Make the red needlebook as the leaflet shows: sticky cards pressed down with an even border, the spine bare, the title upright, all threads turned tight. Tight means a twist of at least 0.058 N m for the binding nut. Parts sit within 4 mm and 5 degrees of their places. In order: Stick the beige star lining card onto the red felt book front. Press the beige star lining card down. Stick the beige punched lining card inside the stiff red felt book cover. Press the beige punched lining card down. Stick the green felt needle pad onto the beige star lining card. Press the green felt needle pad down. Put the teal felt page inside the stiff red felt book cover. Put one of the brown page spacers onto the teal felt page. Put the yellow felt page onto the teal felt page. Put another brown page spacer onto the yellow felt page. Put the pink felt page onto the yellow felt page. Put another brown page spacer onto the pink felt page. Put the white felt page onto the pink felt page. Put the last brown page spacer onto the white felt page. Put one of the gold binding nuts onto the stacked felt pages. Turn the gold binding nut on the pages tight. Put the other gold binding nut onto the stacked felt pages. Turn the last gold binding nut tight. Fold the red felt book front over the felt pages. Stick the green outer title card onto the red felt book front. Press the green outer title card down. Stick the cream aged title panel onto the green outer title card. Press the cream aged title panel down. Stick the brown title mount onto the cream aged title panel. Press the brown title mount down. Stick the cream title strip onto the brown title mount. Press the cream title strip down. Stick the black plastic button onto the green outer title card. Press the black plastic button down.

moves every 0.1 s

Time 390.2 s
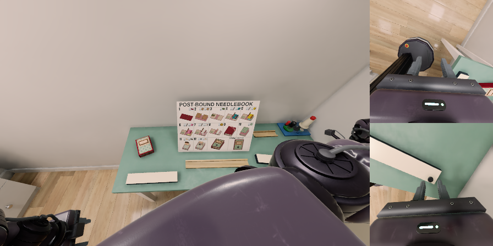C551 R675654311500600500591500541030e623542273 L415641246500600500471500596050e378549188 E471552

R500499498
hold
hold
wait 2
R498499498
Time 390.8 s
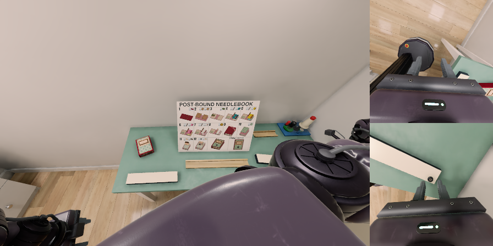C551 R676654311500600500591500541030e623542273 L415641246500600500471500596050e378549188 E471552

hold
R499499498
hold
hold
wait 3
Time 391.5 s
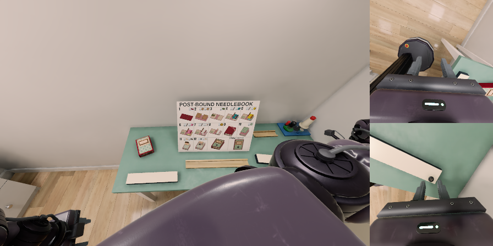C551 R675654311500600500591500541030e623542273 L415641246500600500471500596050e378549188 E471552

R499506498
R499513498500501500500
R500514499
R500511499
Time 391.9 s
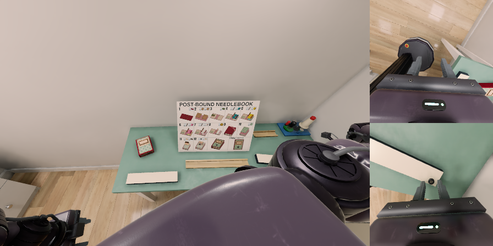C551 R675659310500600500592500540030e623545275 L416641246500600500471500596050e378549188 E471552

R499508499
R499506499
R499503499
hold
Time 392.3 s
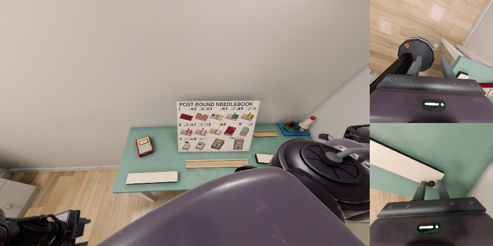C551 R675662311500600500592500540030e623546276 L415641246500600500471500596050e378549188 E471552

hold
R500499499500500500481
hold
hold
hold
